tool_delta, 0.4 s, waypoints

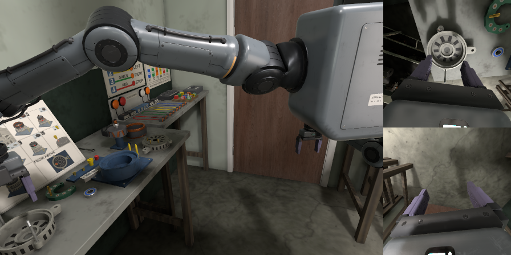R 586 587 1002, 0 100 0, -100 0 -6, 94. L -458 339 401, 0 100 0, 62 0 78, 70. Base. Camera 1288, -3 38 92, 100 7 0

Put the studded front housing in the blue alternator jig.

R500500500 L500499591501500500500 B500500500
